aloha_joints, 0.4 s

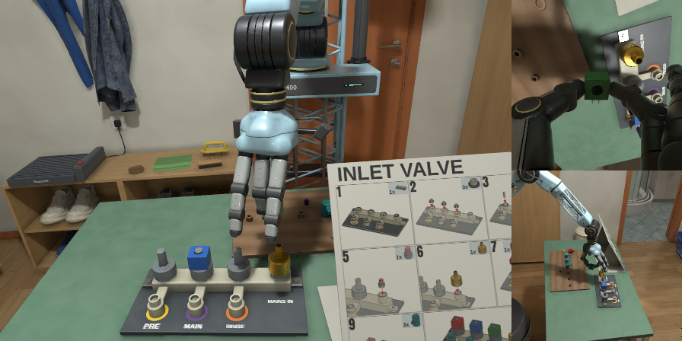R joints 3 42 -7 93 7 42 2, 787 -98 142, 5 0 -100, 96 -26 5, 28, tips 0 -27 176, 30 98 175, 0 25 178, -30 99 175. Torso joints 555. Base. Camera 1335 -63 458, -90 -10 -42, -9 99 -6
[0.055, 0.737, -0.116, 1.631, 0.125, 0.733, 0.035, 0.18, 0.000, -0.027, 0.176, 0.030, 0.098, 0.175, 0.000, 0.025, 0.178, -0.030, 0.099, 0.175, 0.555, 0.000, 0.000, 0.000]

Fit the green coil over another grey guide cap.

[-0.036, 0.867, -0.333, 1.408, 0.286, 0.879, 0.688, 0.08, 0.000, -0.011, 0.171, 0.030, 0.098, 0.176, 0.000, 0.002, 0.170, -0.030, 0.095, 0.176, 0.555, 0.000, 0.000, 0.000]
